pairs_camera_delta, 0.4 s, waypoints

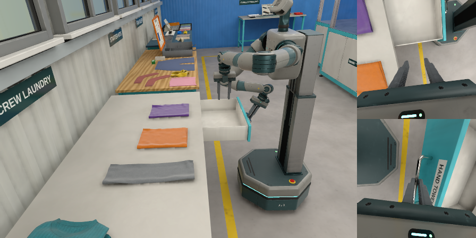R 560 -18 1993, -42 80 43, -91 -39 -16, 12. L 286 -138 1590, 7 84 53, 100 -4 -7, 50. Base. Camera 1632, -6 -89 -46

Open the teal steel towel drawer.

R: position x=+6 y=+0 z=-2 rotation rx=-0.9 ry=+0.8 rz=-0.3 grip=-12 | L: position x=+0 y=+0 z=+0 | base forward=+0 left=+0 turn_left=+0.0
